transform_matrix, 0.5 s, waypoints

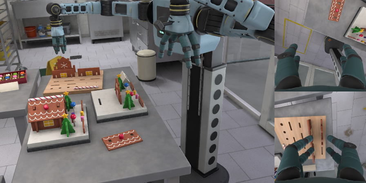R 459 -535 164, 0 1 -100, -50 -87 0, 34, tips 18 -25 131, 19 25 131, -19 25 131, -19 -25 131. L 358 327 301, 0 0 -100, 0 -100 0, 112, tips 19 66 131, 19 -66 131, -19 -66 131, -19 66 131. Base. Camera 916 945 563, -49 -77 -41, -83 56 -4
right matrix: 0.867 -0.498 -0.005 0.459 -0.498 -0.867 0.007 -0.535 -0.008 -0.004 -1.000 0.164; gripper: 0.034; thumb: 0.018 -0.025 0.131; index: 0.019 0.025 0.131; middle: -0.019 0.025 0.131; ring: -0.019 -0.025 0.131
left matrix: 1.000 0.000 0.000 0.358 0.000 -1.000 0.001 0.327 0.000 -0.001 -1.000 0.301; gripper: 0.112; thumb: 0.019 0.066 0.131; index: 0.019 -0.066 0.131; middle: -0.019 -0.066 0.131; ring: -0.019 0.066 0.131
base: 0.000 0.000 0.000

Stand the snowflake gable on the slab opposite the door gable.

right matrix: 0.883 -0.469 0.005 0.460 -0.469 -0.883 0.001 -0.544 0.004 -0.003 -1.000 0.146; thumb: 0.018 -0.026 0.131; index: 0.019 0.026 0.131; ring: -0.019 -0.026 0.131
left matrix: 1.000 0.000 0.001 0.358 0.000 -1.000 0.001 0.327 0.001 -0.001 -1.000 0.301
